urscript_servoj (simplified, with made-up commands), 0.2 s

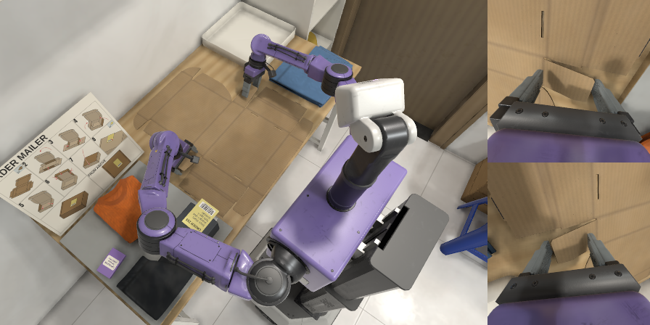R joints 71 44 105 48 -51 -100 29, 619 -364 789, -2 33 -94, -6 94 33, 69. L joints 92 21 67 70 -50 -70 66, 591 60 789, 1 -25 -97, -7 97 -25, 94. Torso joints 684. Base. Camera 50 340 1867, 30 -34 -89, -77 -64 -1
right: servoj([1.2472, 0.7596, 1.8397, 0.8434, -0.8935, -1.7523, 0.4994])
right: rq_move(67)
left: servoj([1.6142, 0.3646, 1.1716, 1.2299, -0.8798, -1.2185, 1.1529])
left: rq_move(0)
set_torso([0.684])
set_base([0.000, 0.000, 0.0000])

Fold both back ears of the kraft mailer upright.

right: servoj([1.2937, 0.7943, 1.8209, 0.9529, -0.8564, -1.7808, 0.6007])
left: servoj([1.6622, 0.3387, 1.1834, 1.2329, -0.8329, -1.2470, 1.1844])
set_base([0.000, 0.000, 0.0002])
